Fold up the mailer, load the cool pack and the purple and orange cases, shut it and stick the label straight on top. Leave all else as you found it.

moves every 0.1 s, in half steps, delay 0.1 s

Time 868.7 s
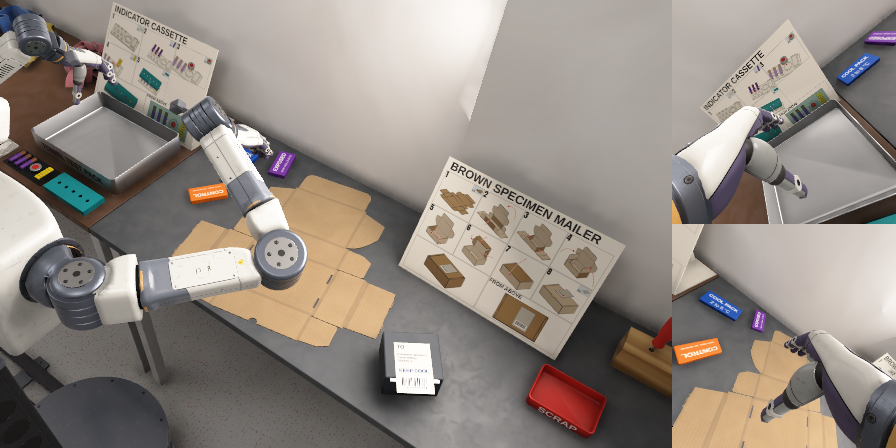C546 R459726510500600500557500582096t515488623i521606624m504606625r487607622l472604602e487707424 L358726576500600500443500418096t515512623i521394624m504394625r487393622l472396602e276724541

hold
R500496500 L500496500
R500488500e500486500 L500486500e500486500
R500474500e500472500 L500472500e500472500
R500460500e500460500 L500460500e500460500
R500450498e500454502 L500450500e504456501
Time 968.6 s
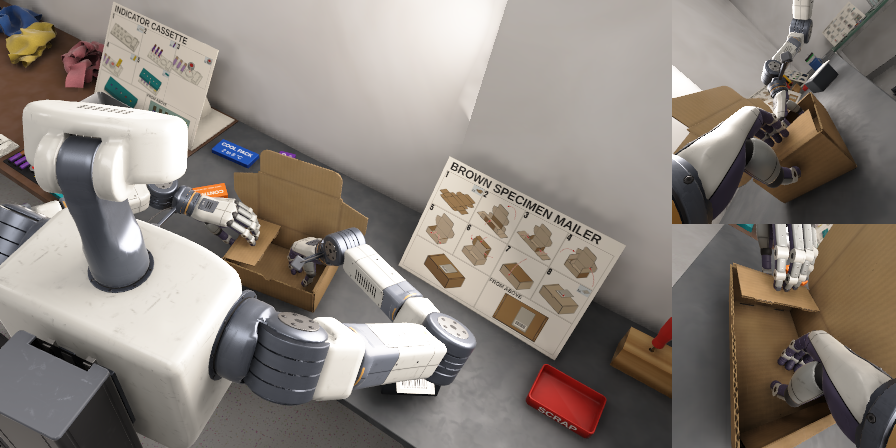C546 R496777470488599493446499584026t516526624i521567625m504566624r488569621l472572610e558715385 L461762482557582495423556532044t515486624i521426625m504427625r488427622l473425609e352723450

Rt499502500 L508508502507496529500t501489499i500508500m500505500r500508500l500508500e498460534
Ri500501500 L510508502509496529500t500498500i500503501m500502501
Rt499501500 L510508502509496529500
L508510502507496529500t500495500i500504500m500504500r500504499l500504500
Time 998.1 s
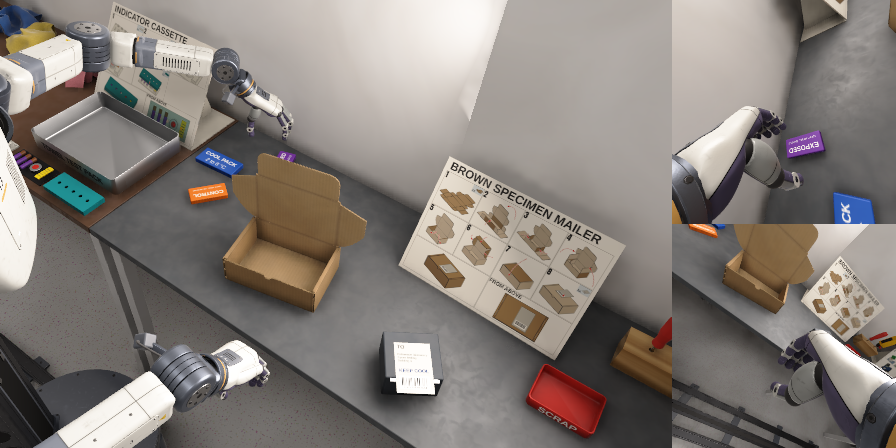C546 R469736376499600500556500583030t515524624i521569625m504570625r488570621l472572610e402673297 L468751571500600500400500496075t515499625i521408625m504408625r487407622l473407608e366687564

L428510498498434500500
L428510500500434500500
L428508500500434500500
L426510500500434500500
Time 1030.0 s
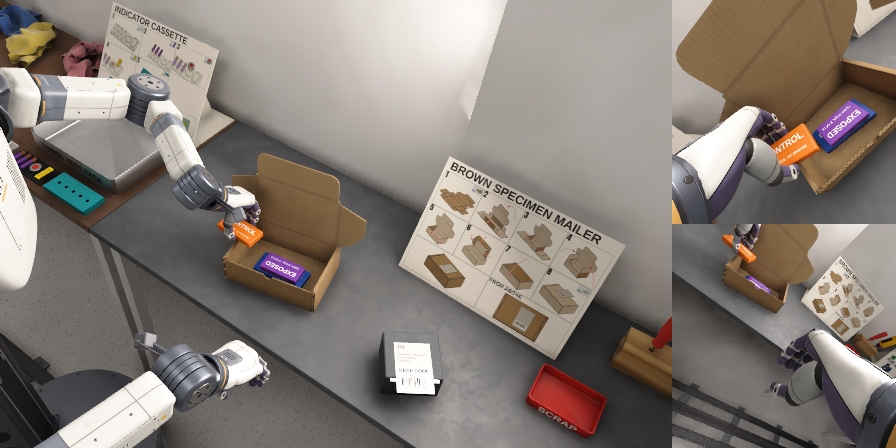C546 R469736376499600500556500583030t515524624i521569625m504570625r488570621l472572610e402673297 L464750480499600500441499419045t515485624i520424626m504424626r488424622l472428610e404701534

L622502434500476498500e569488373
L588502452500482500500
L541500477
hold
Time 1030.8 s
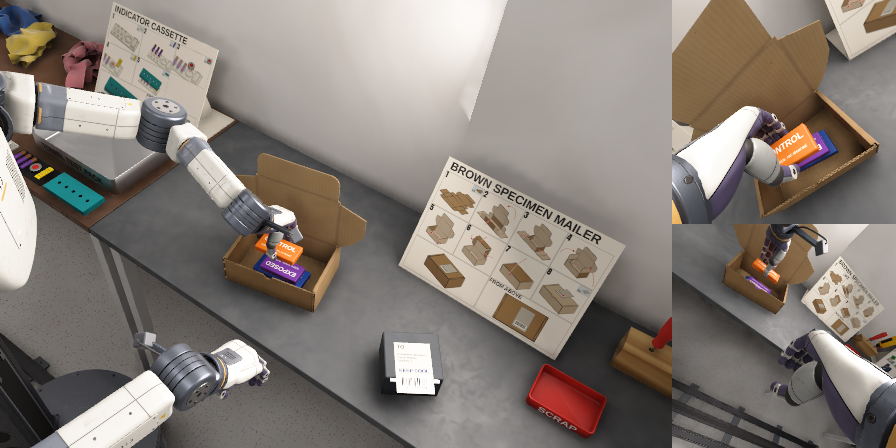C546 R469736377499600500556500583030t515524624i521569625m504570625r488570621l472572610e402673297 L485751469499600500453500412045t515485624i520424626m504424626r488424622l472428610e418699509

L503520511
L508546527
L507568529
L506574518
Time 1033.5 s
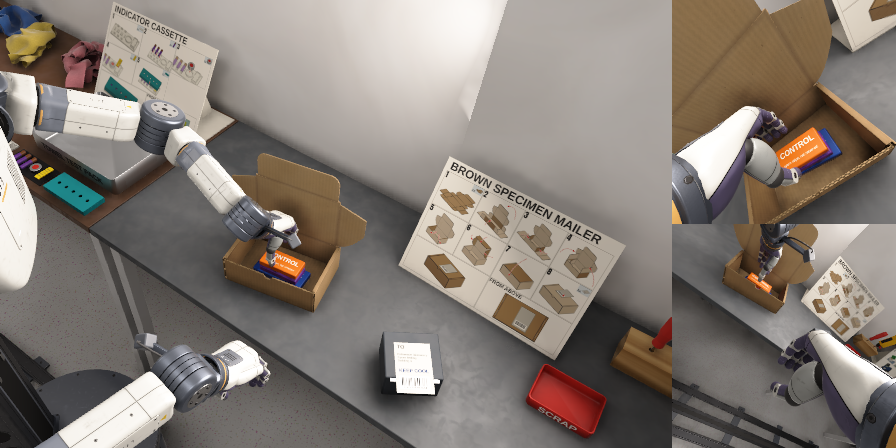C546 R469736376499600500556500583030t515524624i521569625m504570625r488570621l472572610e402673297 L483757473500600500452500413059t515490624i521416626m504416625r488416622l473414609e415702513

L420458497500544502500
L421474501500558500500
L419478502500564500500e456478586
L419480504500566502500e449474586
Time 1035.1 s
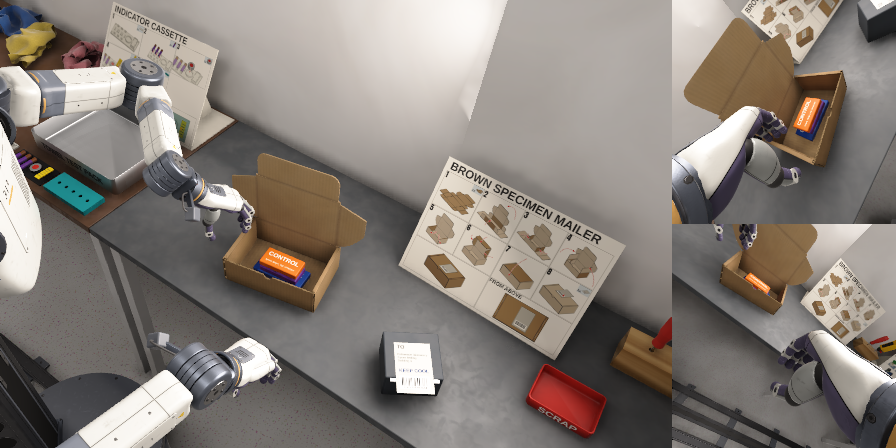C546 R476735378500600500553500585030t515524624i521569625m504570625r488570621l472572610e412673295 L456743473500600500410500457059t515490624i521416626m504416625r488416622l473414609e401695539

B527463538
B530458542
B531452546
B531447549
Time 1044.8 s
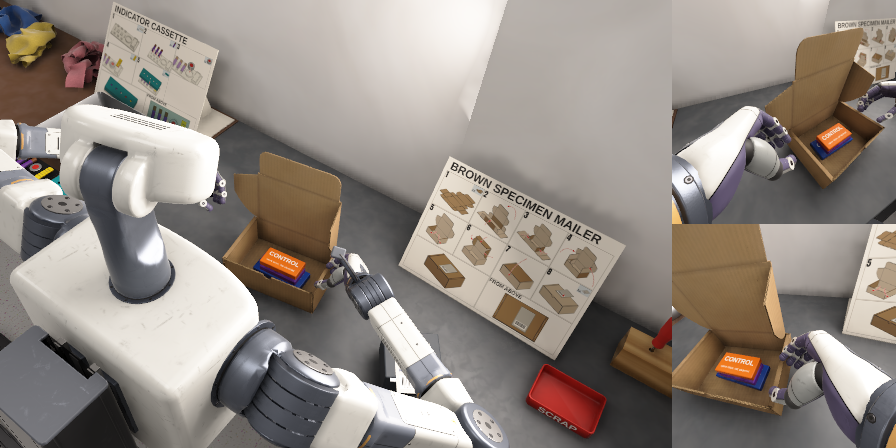C546 R511759456437572529548507587044t515517625i521576625m504576625r488577622l472579609e565720345 L444741494547579460434501425020t515471624i521436625m504436625r488435622l472433609e340673457

R500502500 L506496582484488482500
R500508502 L529498590490494491500
R498514501 L545500585
R496518501 L554500565
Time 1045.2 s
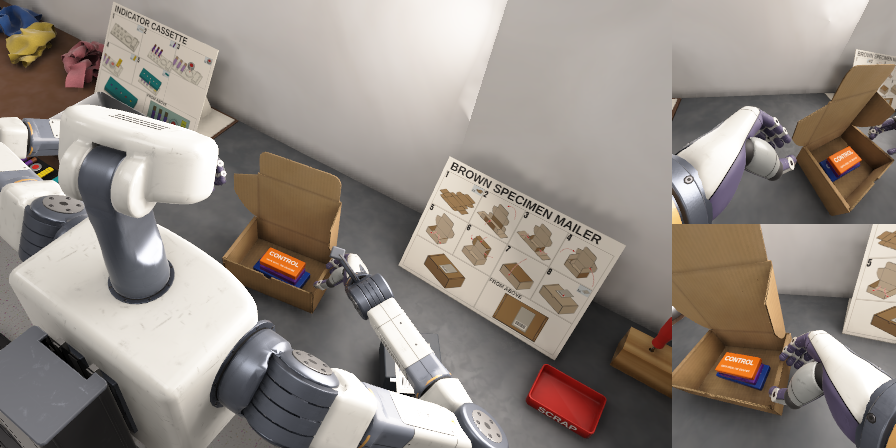C546 R510759456437572529548507587044t515517625i521576625m504576625r488577622l472579609e565720345 L444739510560567456440500420020t515471624i521436625m504436625r488435622l472433609e345677462

R496520501 L556500539
Ri500500501 L558500506
R496518499498500500500 L552502488e521496516
Rt496501499i499501501 L532502489
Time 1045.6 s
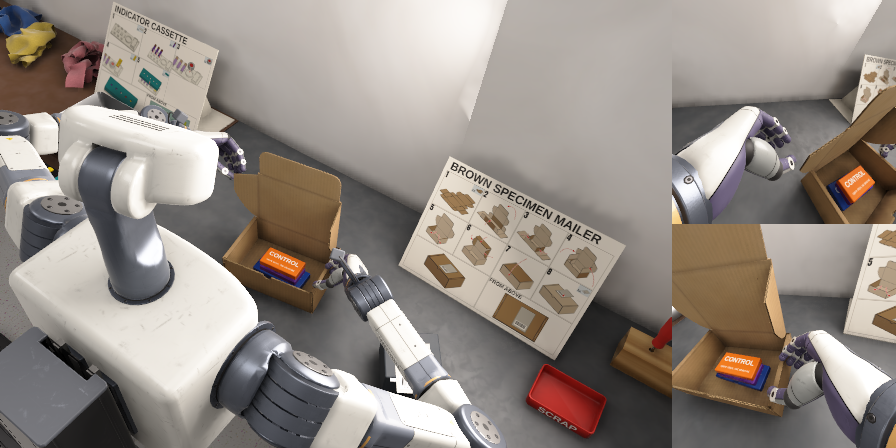C546 R510760456436571530548506587044t517516625i522576625m504576625r488577622l472579609e565721345 L456739518559567455440500420020t515471624i521436625m504436625r488435622l472433609e354682470

hold
Rt495502499
hold
Rt495502500i498502500
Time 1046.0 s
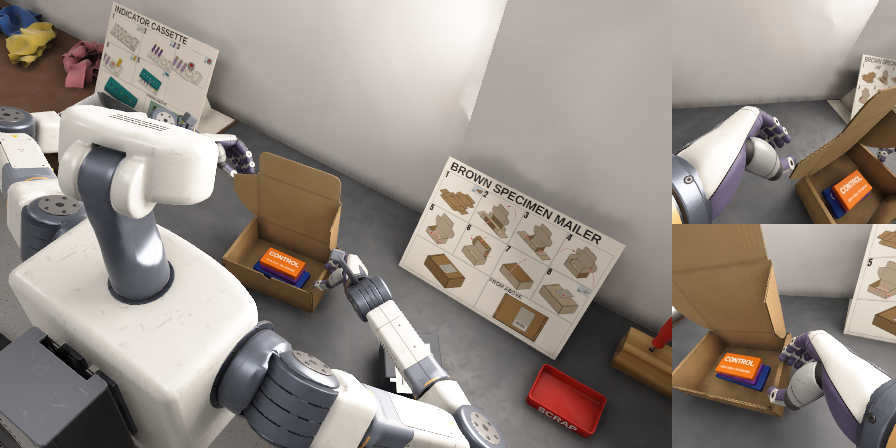C546 R510760456436571530548506587044t517516624i522575625m504576625r488577622l472579609e564721345 L459739517559567456440500420020t515471624i521436625m504436625r488435622l472433609e356681471

Rt495502500 L501502502
Rt494502500
L503504505
Rt494502500m500501500
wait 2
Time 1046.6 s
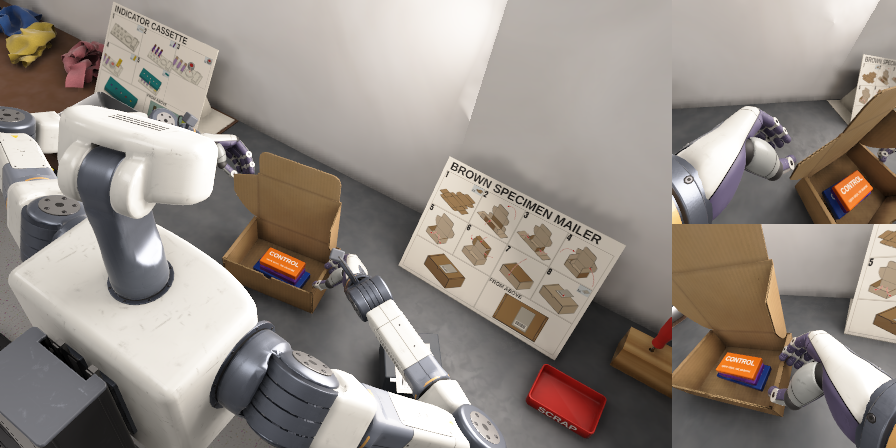C546 R510759456436571530548506588044t516517624i521576625m504576625r488577622l472579609e564721345 L460740517559567456440500420020t515471624i521436625m504436625r488435622l472433609e356681471

Rt493502500
Le497514495
Le496524493
Le494528490
Le496528491
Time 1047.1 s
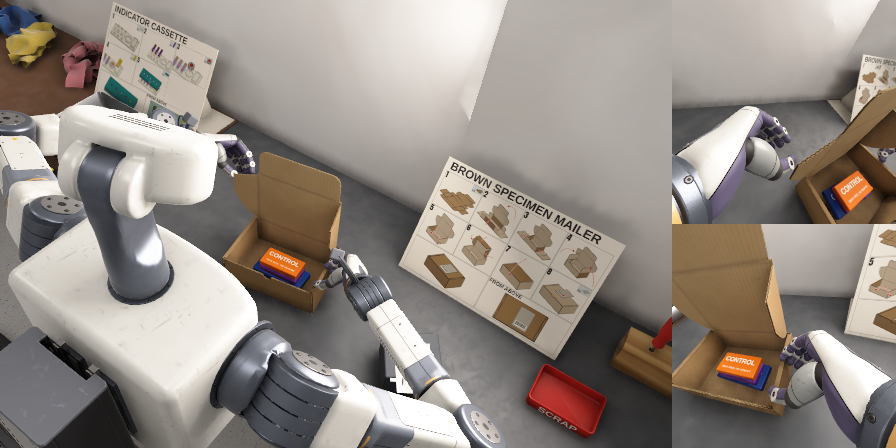C546 R510759456436571529548507588044t516517625i521576625m504577625r488577622l472579609e565721346 L460740517559567456440500420020t515471624i521436625m504436625r488435622l472433609e356684470

Rt492502500 Le498530491
Rm501500501 Le497530489
Le499530489
Rt492501499 Le497532487
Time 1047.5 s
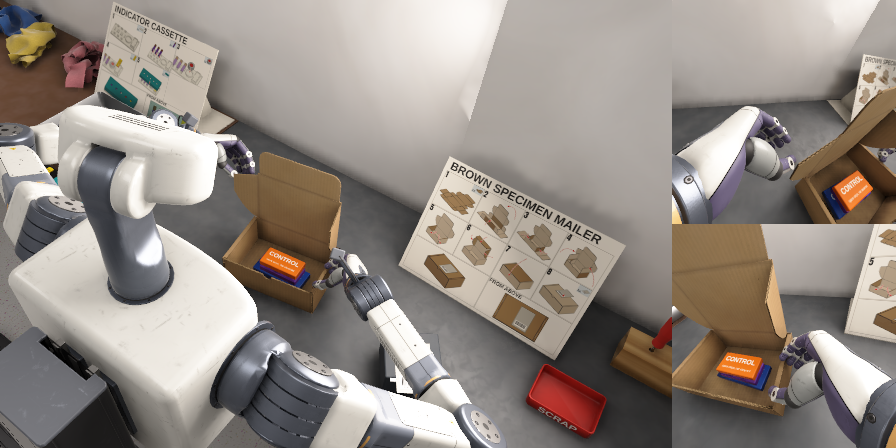C546 R510759456436571529548507588044t516518625i521577625m504577625r488577622l472579609e565721346 L460739517559567456440500420020t515471624i521436625m504436625r488435622l472433609e355689469

L501502502e499534487
Le501536488
Rt491502499 Le503540486
Le506542485
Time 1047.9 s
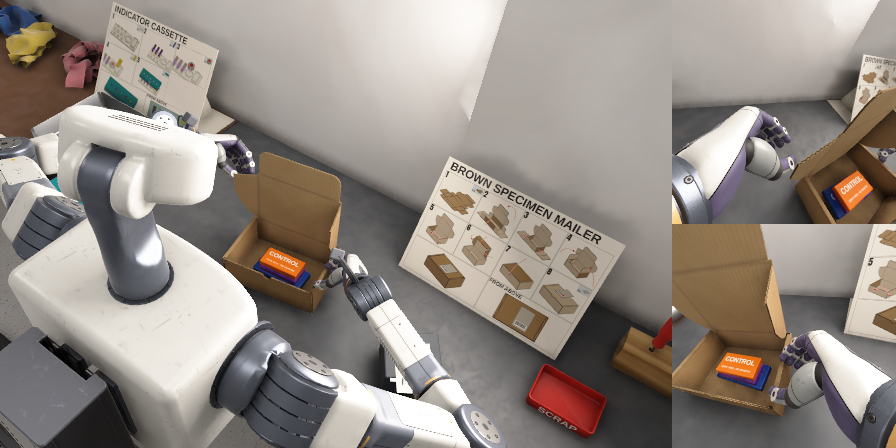C546 R510759456436571530548507587044t516517625i521576625m504576626r488577622l472579609e565721345 L460739517559567456440500420020t515471624i521436625m504436625r488435622l472433609e355696466

Rt491502499 Lt500503500i500496500m500497500r500497500l500497500e508544484
L496502491t500515500i500485500m500486500r500487500l500486500e497534479
L492502473500498498500t500519500i500480500m500481500r500481500l500483500e479512476
R498520500t490502499i498502501m500501500 L489502460t500516500m500485500l501487500
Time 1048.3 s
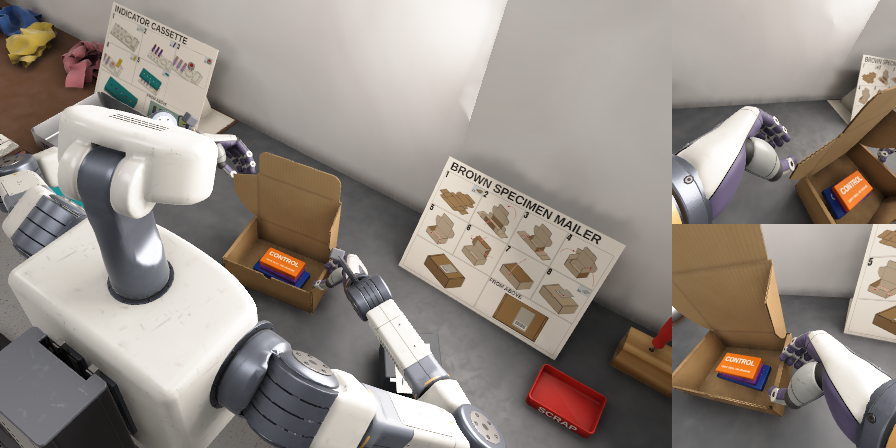C546 R510759456436571530548507587044t516517625i521576625m504576625r488577622l472579609e564721345 L459739516560567456440500420028t515475624i521432626m504432625r488431622l472429609e356704463

L488502458t500511500m500491500
L494504457500498500500t501508500l500496500
Rt491502499i499502500 L505506456498494501500t501507500r500499500
L518504459498488501500t502506500
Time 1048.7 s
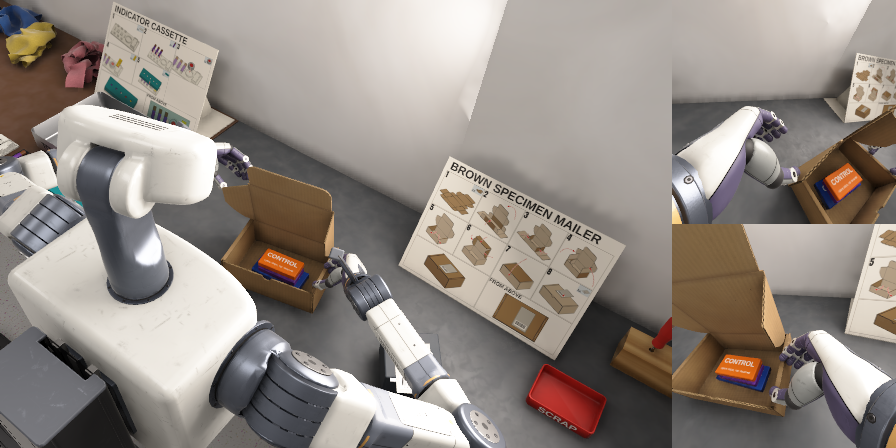C546 R510759457436571529548507588044t514518624i520576626m504577626r488577622l472579609e565721346 L457739508561567457442501419058t514489624i521416625m504416625r488416622l473415609e349701459

L530502464500482500500
Rt490501499i501499500m500499500 L536500472500478500500
Rt489501499 L542498480498478500500
L546498491498478500500t501501500
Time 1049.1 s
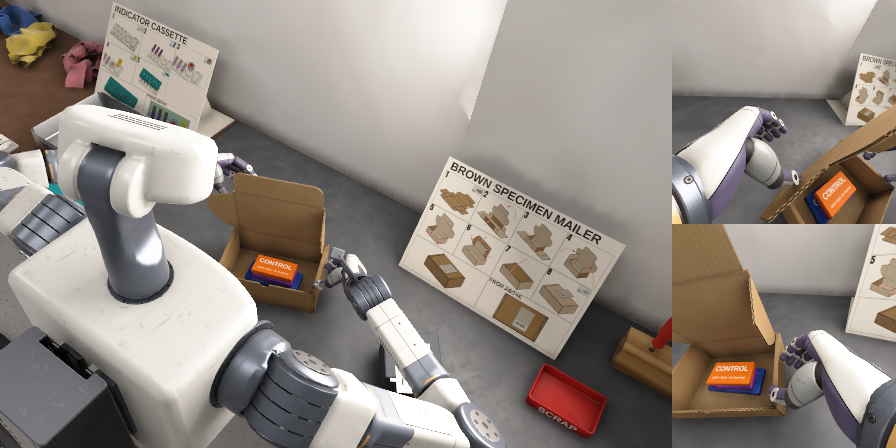C546 R510760457436571529548508588045t517518624i520578626m504577626r488577622l472579609e565721346 L462740501565567464451500413063t515493624i521416625m504415625r488416622l472413609e347697459

Ri501499499 L548498498500476500500
Rt488501499 L546498507500476500500t501500500
L543498517500476500500t500499501
Rt487501499 L539500524500478500500
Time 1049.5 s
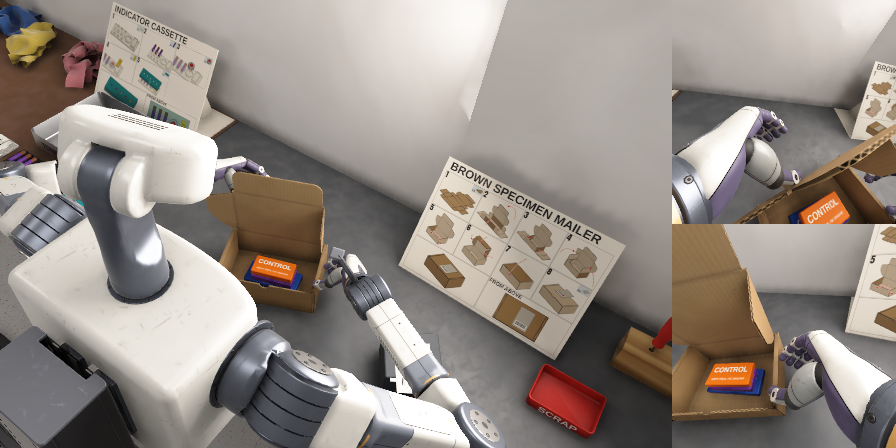C546 R510760457436571529548508587043t517518624i521576625m504576625r488577622l472579609e564721346 L471739500570567474465500406063t516494624i521416625m504415625r488416622l472413609e352705459

L536500530500480500500t499498500
L530502536500482500500t499498500
Rt486501499 L528502538500486500500
L509504515500490500500t500499500
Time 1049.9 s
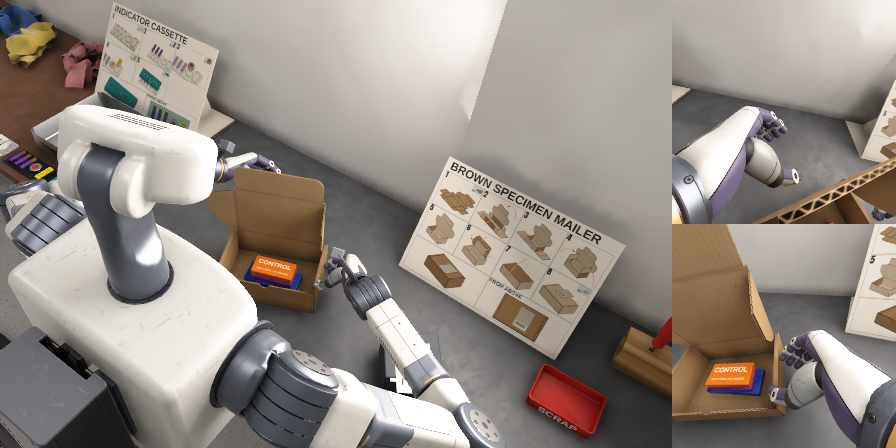C546 R510760457436571529548508587043t517518624i521576625m504576625r488577622l472579609e564721346 L478739506573566484478500402061t515492625i521416625m504415625r488416622l472413609e361716459

L484504480
Rt486501499 L464504456
Rt485501499 L456502454
L449502465e439460479
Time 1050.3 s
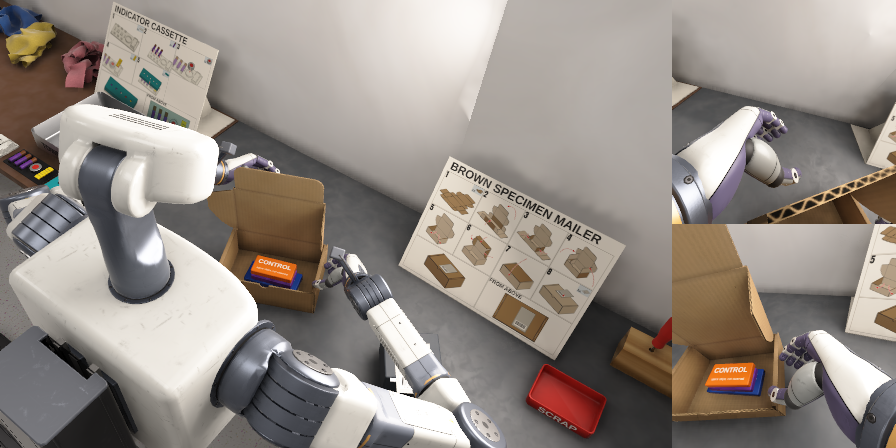C546 R510760457436571529548508587044t516518624i521576625m504576625r488577622l472579609e565721346 L476739504574566487483500402060t515491625i521416625m504415625r488416622l472413609e359717456

Rt485500498 L441504479500502500500
L437502488500508500500
L436502492500514500500
L454500495500512500500
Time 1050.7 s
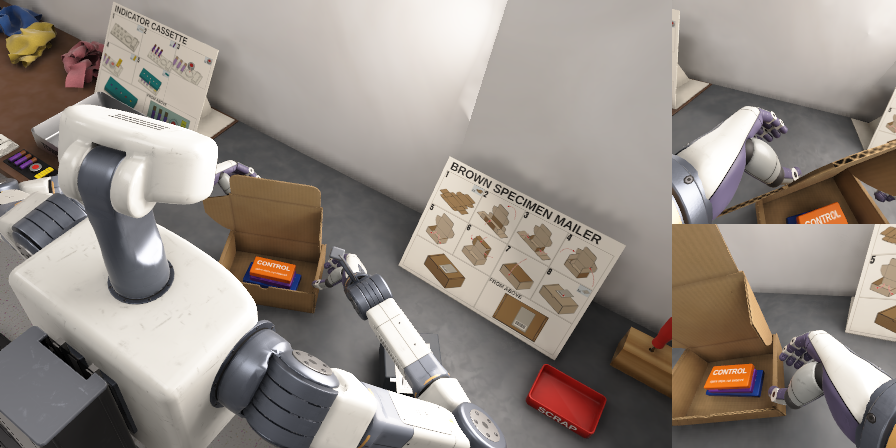C546 R510760457435571529548508587044t516517624i521576625m504576625r488577622l472579609e565721346 L465739499573566486481501402059t515490625i521416625m504415625r488416622l472413609e347707452

L478502499t499502499
L498502501
hold
hold
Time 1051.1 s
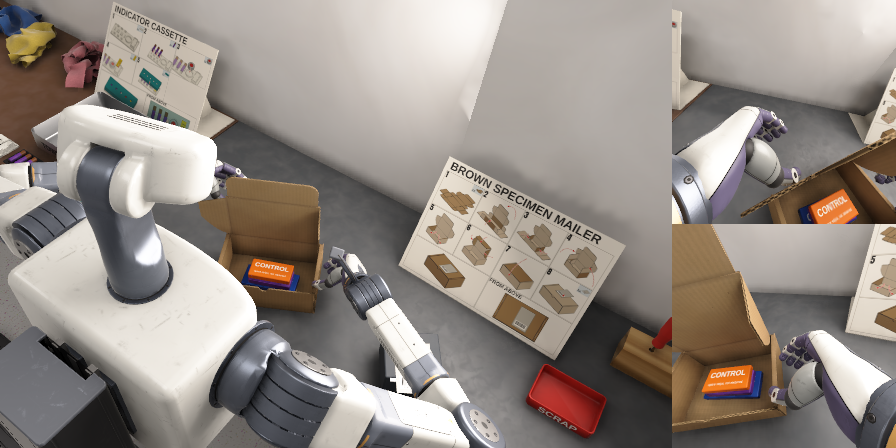C546 R509760457436571529548508587044t516517624i521576625m504576625r488577622l472579609e564721346 L458739497573566482476501403059t515490624i521416625m504415625r488416622l472413609e341697452

R502508500t485500499 L476466506500502502500t500501500
R501496502 L451432513
R502494500t486500499 L457414516500504510500
R507500498t490501499 L480416514499508522500
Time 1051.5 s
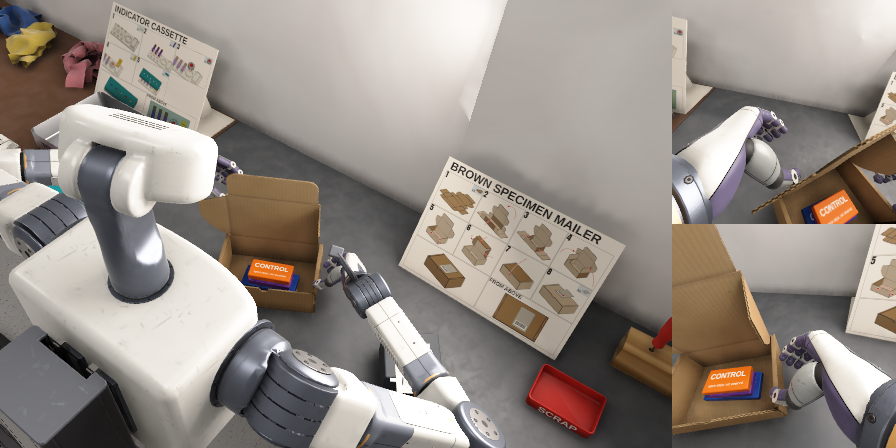C546 R509759457436571529548508587045t512517624i521576625m504576625r488577622l472579609e564721346 L454733499572567482475500403060t514491624i521416625m504415625r488416622l472413609e338684453

R509506496t495501499 L495420513500510531500t501500500
R507510498t499501500 L503428511500514533500
R502508499t502500500 L508434510499516535500e548620531
R500510498t503500500 L512438511499518535500e578622551
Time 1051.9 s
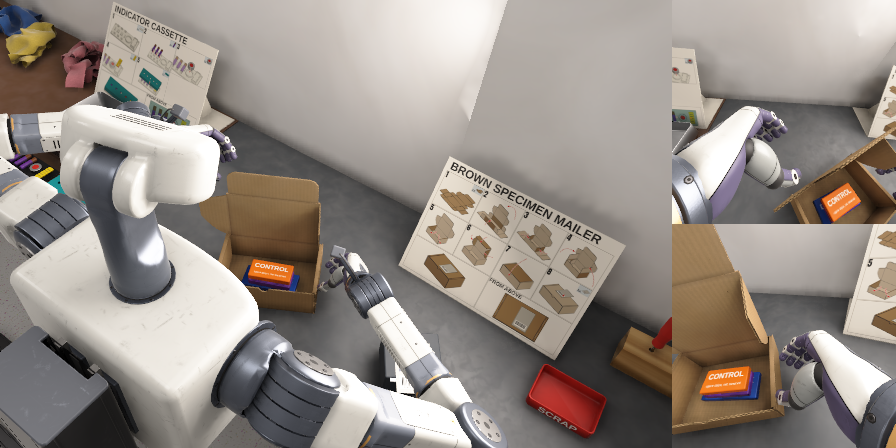C546 R511759457436572529548507587043t504518623i521576625m504576625r488577622l472579609e565720346 L451717501557579478470495405061t515491624i521416625m504415625r488416622l472413609e339678455

R500514498t505500500e502498499 L526442511501516537500e610594571
R500518498t506500501 L545446509502516540500e640568585
R502516499t506499501 L566450508504514540500
Rt506499501 L594466505507512539500
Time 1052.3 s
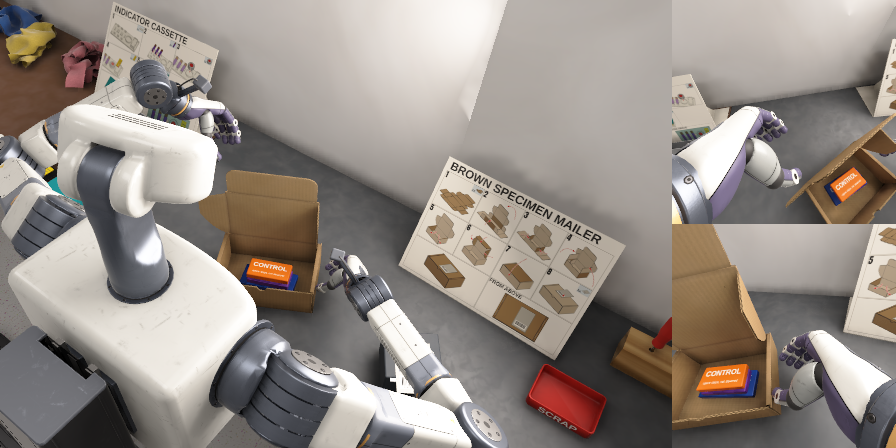C546 R511761456437572529548507587043t510518624i521576625m504576625r488577622l472579609e565720345 L454706503534590473462487409061t515491624i521416625m504415625r488416622l472413609e358697468

Rt505499500 L614480500510508533500
Rt504499500 L627492495513506530500e656470552
R500500500 L631498494514504528500e647454537
L631500494514504526500e640442525
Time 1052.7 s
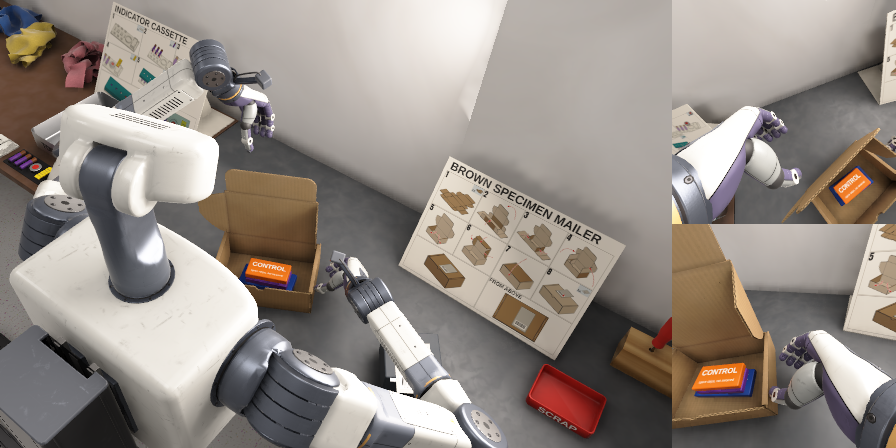C546 R511762456437572529548507587044t515517624i521576625m504576625r488577622l472579609e565720345 L474701504509597477459482410061t515491624i521416625m504415625r488416622l472413609e390695482

L617500494513504524500e618442513
L569502497e569460505
Rt501500500 L525502498e525488500
Rt499500500
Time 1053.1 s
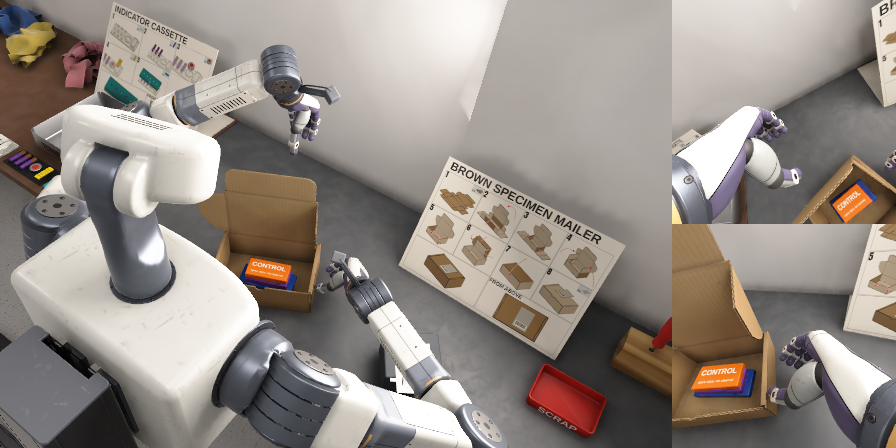C546 R511762456436572529548507587044t516517624i521576625m504576625r488577622l472579609e565720345 L495701503492598484460482410061t515491624i521416625m504415625r488416622l472413609e413685486

hold
Rt499500500 L500500502
Rt499500500
hold
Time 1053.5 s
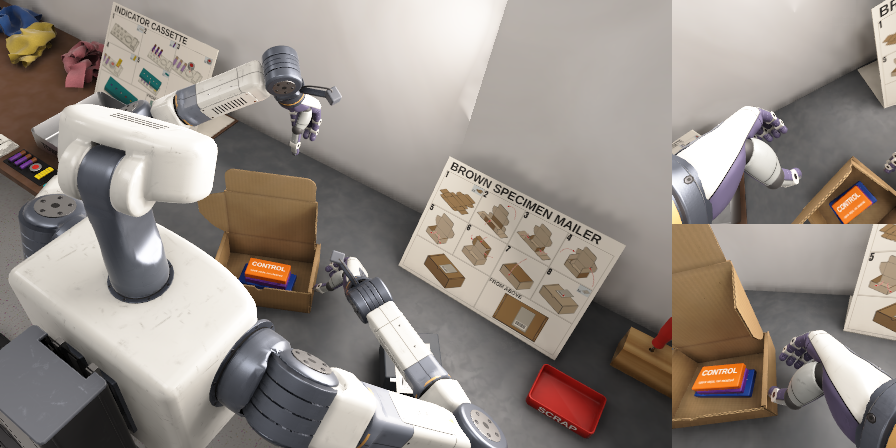C546 R511762456437572529548507587044t515517624i521576625m504576625r488577622l472579609e565720345 L495701503493599484460483410061t515491624i521416625m504415625r488416622l472413609e413685485

R500500498
hold
hold
hold
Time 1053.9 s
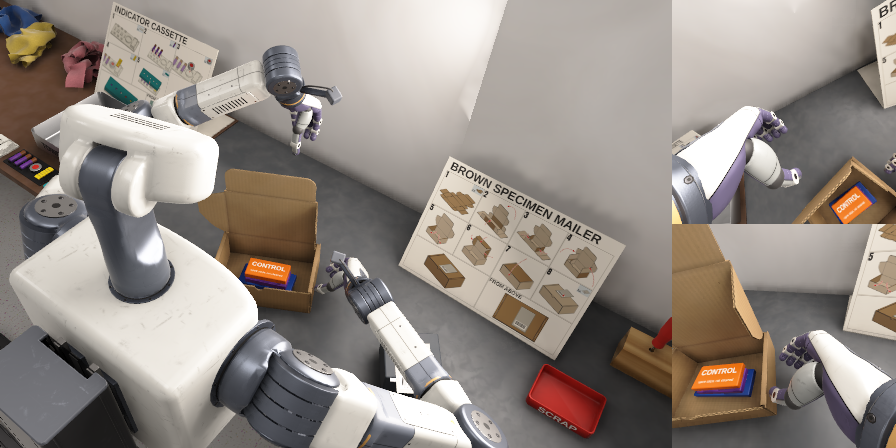C546 R511762456437572529548507587044t515517624i521576625m504576625r488577622l472579609e565720345 L495701503494599484460483410061t515491624i521416625m504415625r488416622l472413609e413685485

R504484493500486492500t500508500i500492500m500491500r500491500l500491500 L452498480502510499500t500490500i500508500m500508500r500508500l500508500e441500504
R506470485498472485500t500512500i500489500m500488500r500488500l500488500 L403498461504518499500t500487500i500512500m500512500r500512500l500511500e386492504
R502458482497464479500t500505500i500495500m500496500r500494500l500494500 L372496451505522497500t500487500i500512500m500512500r500512500l500510500e359492496
R495462480497464479500t501508498i499497499m500498499r500495500l500495500 L369496448503522497500t500498500i500501500m500501500r500505500e358496483
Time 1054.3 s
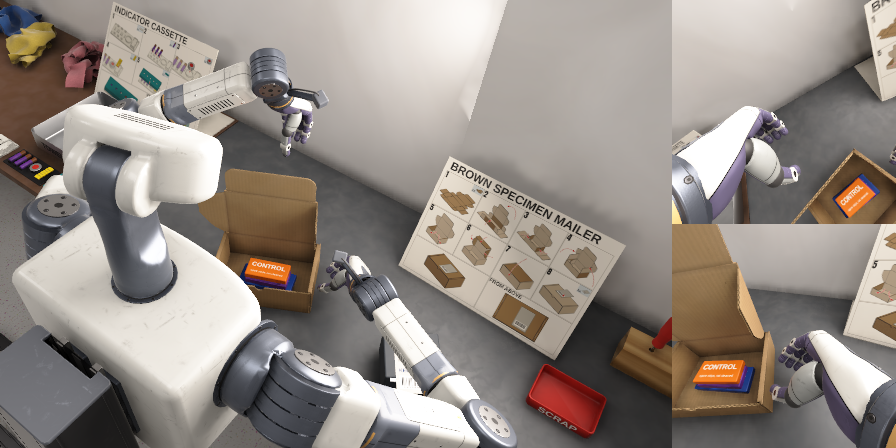C546 R512759454438575523540505591032t515523624i521570625m504569626r488570622l472572609e568715346 L487701500493599486454485412047t515484624i521422626m504422625r488422622l473420610e403684486

R490466483498468477500t500503500i500497500m500498500 L373494447503524497500t500489499i500505499m500502500r500504500l500505500
R485476484497470472500t501509498i500495499m500495499 L379498447504524499500t500498500i500503500m500504500
R474478487497472470500t502518495i500490498m500493498 L389510448504530499500m500505500
R466482489500474469500t500499501i500499501m500499500 L402526447505536497500t500497500i500503500m500502500
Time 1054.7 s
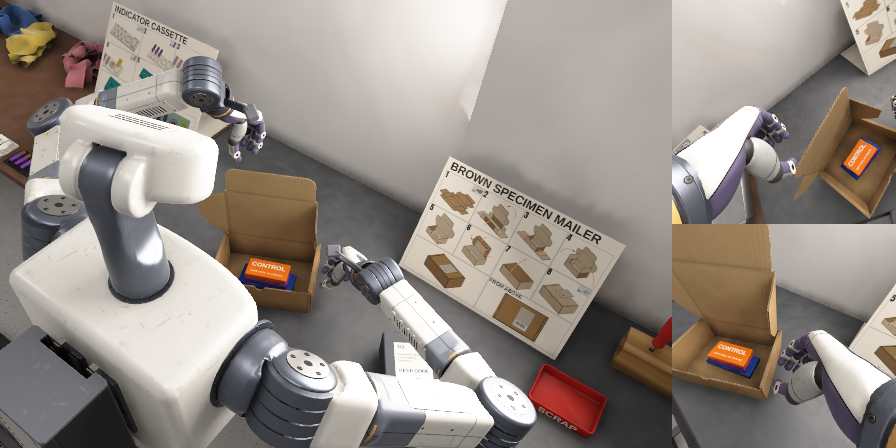C546 R510753450448585509519502598021t515530624i521565625m504565625r488566622l472567609e573706350 L462700490494599491441489420031t515474624i520429625m504427625r488429622l472427610e374683481

R459484490500476467500t500503500i500499500m500499500 L426544450507544496500t501484496i500509498m500503499
R459488490501476465500t499490503i500504501m500502501 L452558453509550496500t500497500i500503500m500502500
R461488490501476465500 L474576454509556496500t500505501i501498500m500501500
R463490491500478469500i500502501 L489588454509562496500
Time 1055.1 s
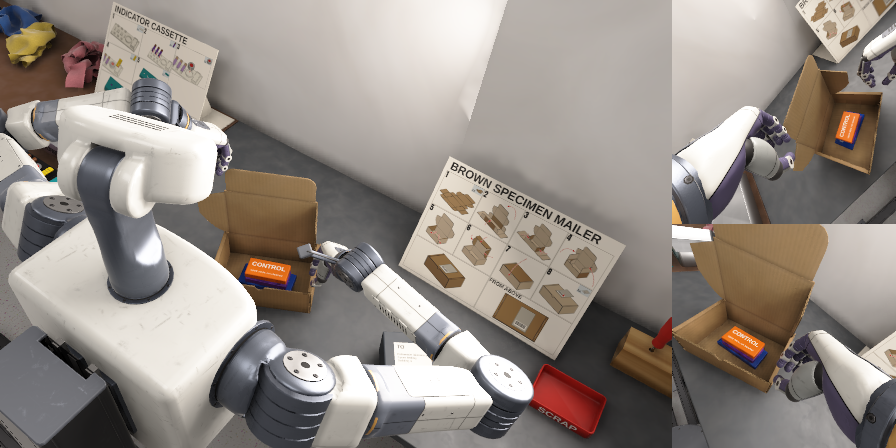C546 R504750447468595501502500600013t516535623i521562624m504563625r488565622l472567609e573703358 L446708480494600499420495440017t516466622i520436624m504432625r488430622l472428610e349679466

R475494494499486479500 L495598455509564496500m500499500
L498598458510562494500
L502602468507556496500
L505606479507548498500
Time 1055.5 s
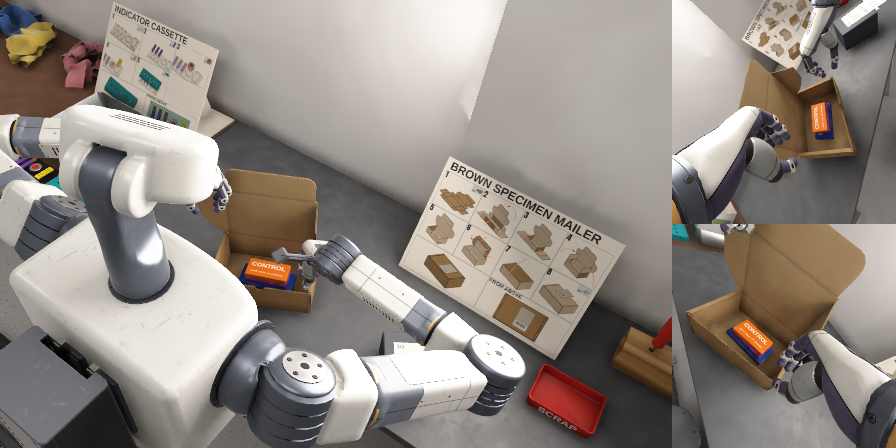C546 R499749446483598498492500600019t515530624i521564625m504564625r488565622l472567609e571701365 L445726471498600507402500478030t515476624i521431625m504431625r488430622l472428610e340674458

R502500500 L513610491504538499500
L515612500502530500500
L512600503500522502500
L506586501500512502500
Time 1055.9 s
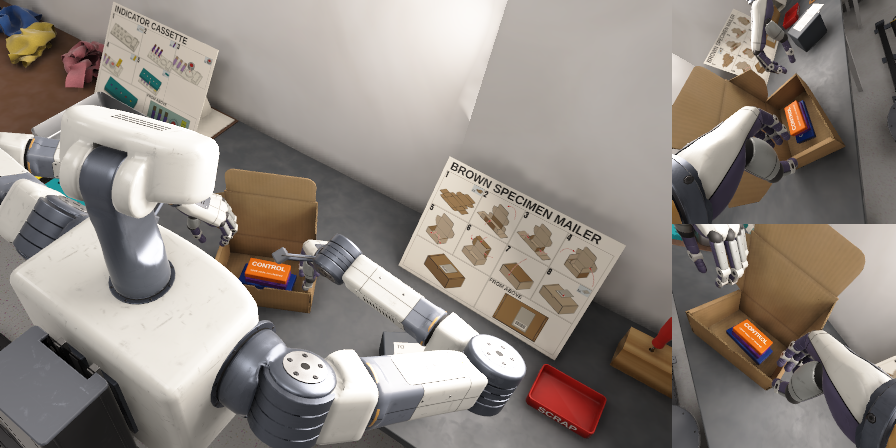C546 R499749446483598498492500600019t515530624i521564625m504564625r488565622l472567609e571701365 L447748469501599511400501507030t515476624i521431625m504431625r488430622l472428610e343682460

L502572500500506500500
L500562500
L500538500500500500500
L500514500
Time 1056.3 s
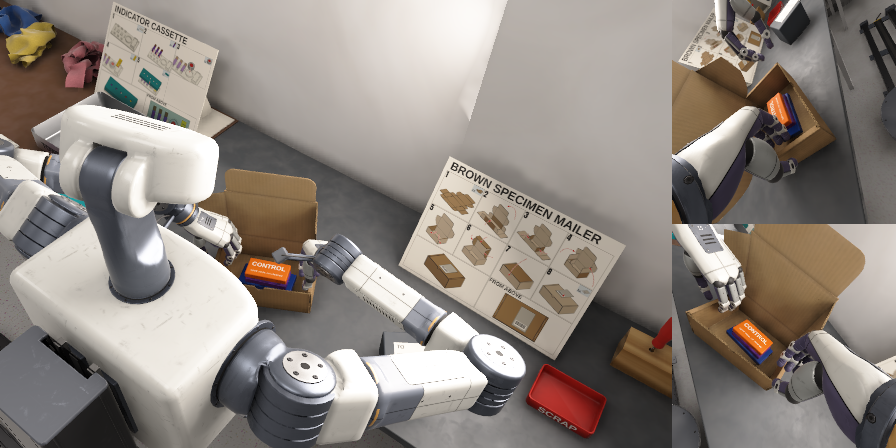C546 R499749446482598498492500600019t515530624i521564625m504564625r488565622l472567609e571701365 L448764469501599510401500513030t515476624i521431625m504431625r488430622l472428610e346690461

hold
hold
L500500500
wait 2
R498498501 L500498500
hold
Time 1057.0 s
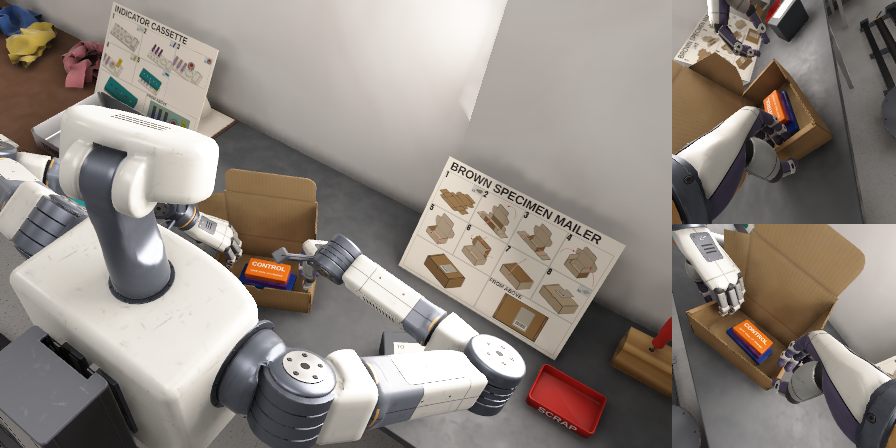C546 R499749446482598498492500600019t515530624i521564625m504564625r488565622l472567609e571701365 L448766469501599510401500513030t515476624i521431625m504431625r488430622l472428610e347691461

hold
hold
Lt500495500i500503500m500504500r500506500l500505500
hold
Li500503500m500505500r500506500l500505500
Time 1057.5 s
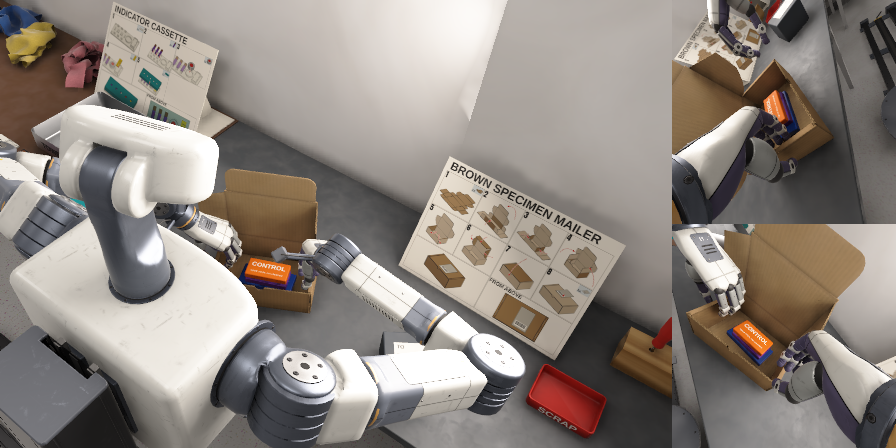C546 R499749446482598498492500600019t515530624i521564625m504564625r488565622l472567609e571701366 L448765469501599510401500513029t515475624i521431625m504431625r488431622l472429610e347691461

Lt500496500i500503500m500505500r500506500l500506500
Lt499496500i500503500m500505500r500506500l500506500
Li500503500m500505500r500506500l500506500
Lt500496500i500503500m500505500r500506500l500506500
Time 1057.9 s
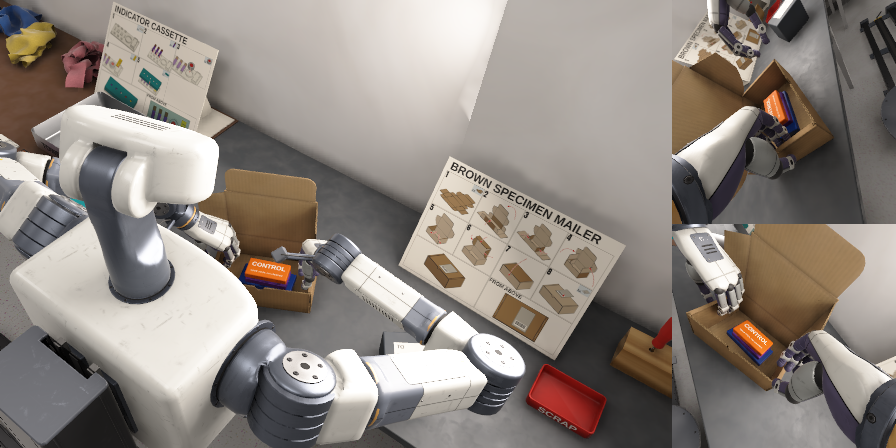C546 R499749446482598498492500600019t515530624i521564625m504564625r488565622l472567609e571701366 L448765469501599510401500513017t515469624i521436625m504438625r488439622l472436610e347691461

Lt500496500i500503500m500505500r500506500l500506500
Lt500496500i500503500m500505500r500501499l500506500
Lt500498500i500504500m500505500l501505500
Lt500501500m500500499
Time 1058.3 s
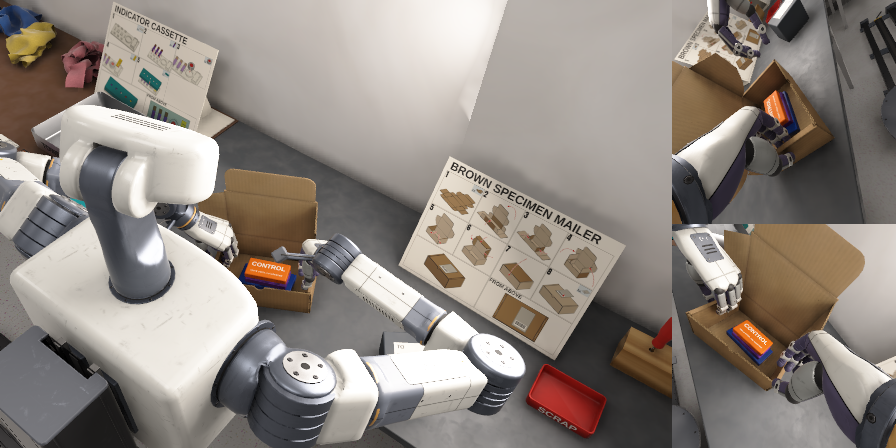C546 R499749446482598498492500600019t515530624i521564625m504564625r488565622l472567609e571701366 L448765469501599510401500513010t515466625i521439625m504443626r487444623l472444610e347691461

Li500504500m500499499
Li500504500
Li500504500
Lt500498499i499500500l500500499
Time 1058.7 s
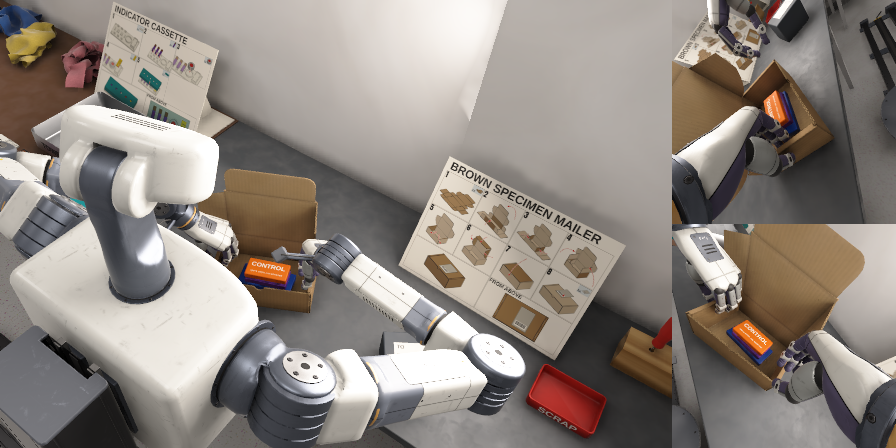C546 R499749446482598498492500600019t515530624i521564625m504564625r488565622l472567609e571701366 L448765469501599510401500513009t515467625i521443625m504443625r487443621l473446610e347691461

Lt501487496i499504498m500502499r500501500
Lt502477492i499509496m500505498r500502499
Lt503472488i499514494m500507497r500503499l500501500
Lt503474489r501504499
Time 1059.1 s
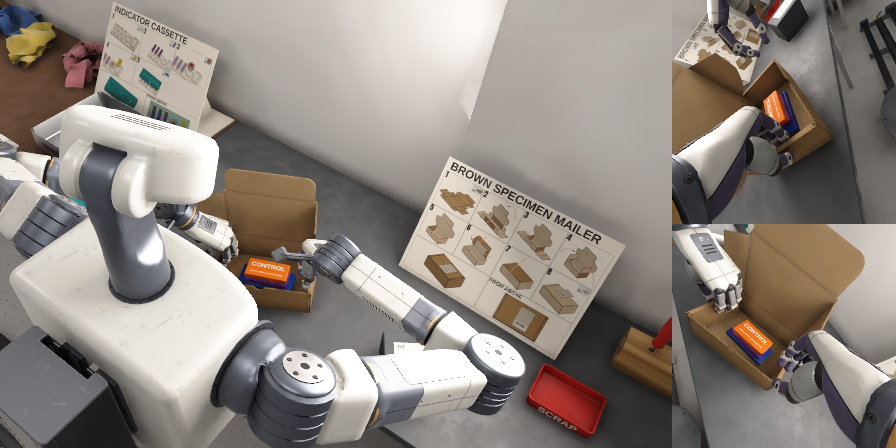C546 R499749446482598498492500600019t515530624i521564625m504564625r488565622l472567609e571701366 L448765469501599510401500513005t515464624i521444625m504443625r487443621l472445609e347691461

Li499514494m501507497l501502499
Ll501503499
hold
Ll501501500
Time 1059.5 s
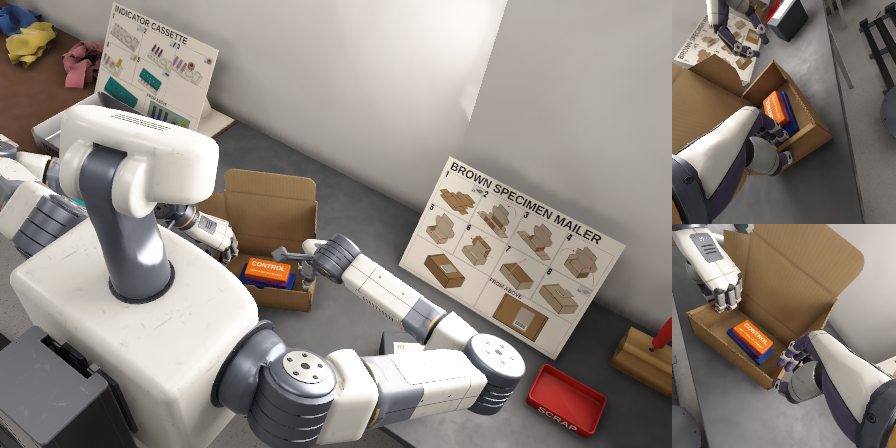C546 R499749446482598498492500600019t515530624i521564625m504564625r488565622l472567609e571701366 L448765469501599510401500513004t515463624i520444625m504444625r488444621l472446609e347691461

hold
R500502502500502498500 L503500503500500500500
R489506518501508488500 L521500514500510500500
R479510536501516478500 L540500529500522500500
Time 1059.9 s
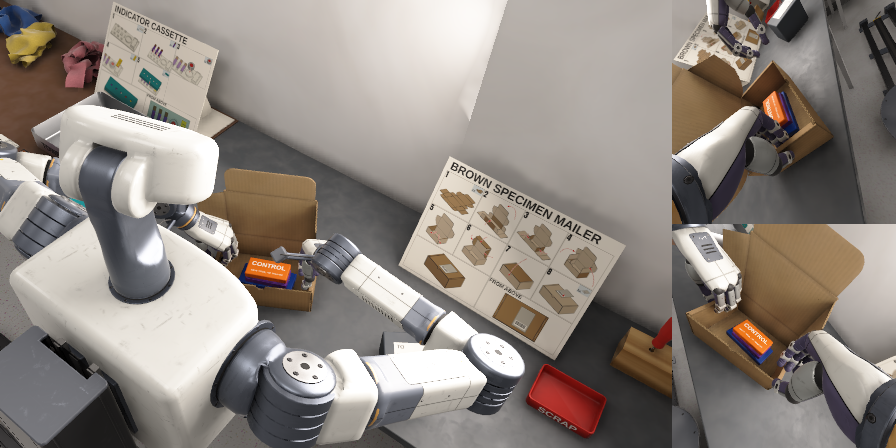C546 R499749446484599499493500600019t515530624i521564625m504564625r488565622l472567609e571701366 L448765469501599510401500514004t515463624i520444625m505444625r488444621l473446609e347691461

R481510553500520475500 L553500536500530500500
R490510557500518477500 L554500538500530500500
R499506539500510485500 L555500534500530500500
R500502515 L556500533500528500500
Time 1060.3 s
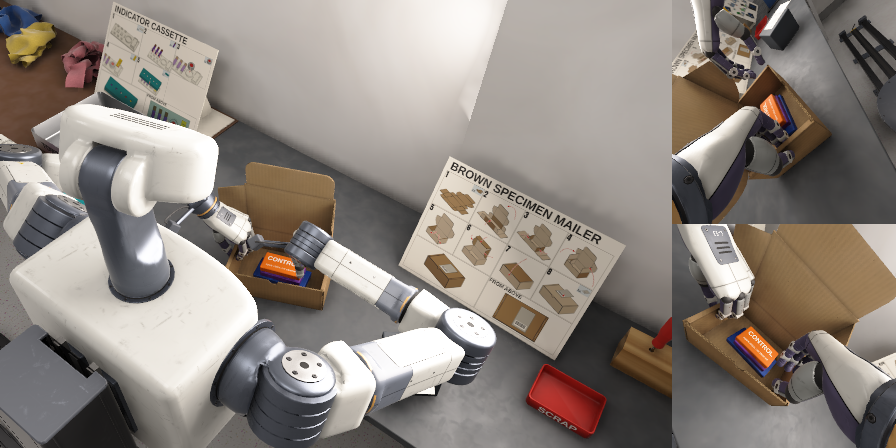C546 R496751456499600500505500600019t515530624i521564625m504564625r488565622l472567609e563704379 L458765476503599510405500533004t516463624i520444625m505445624r488446621l473447609e356698466

L558500531500528500500
L555500528500526500500
R500500500 L536500519500518500500
Lt500475489i500516493r500502499l499500500
